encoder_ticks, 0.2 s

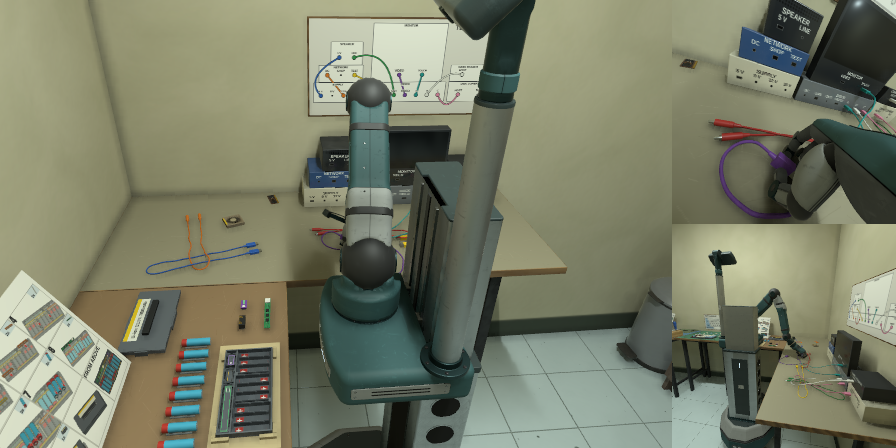R joints 96 36 132 -30 30, 40 -486 817, 29 -19 -94, -50 -87 3, 0, tips 19 35 106, 21 55 107, 7 45 63. Torso joints 606. Base. Camera 212 767 1633, -10 -85 -51, -99 10 2
3140,2456,3545,1704,2393,0,19,35,106,21,55,107,7,45,63,606,0,0,2048

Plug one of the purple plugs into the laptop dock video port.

3140,2457,3545,1704,2393,0,19,33,106,22,56,107,7,45,63,606,0,0,2048
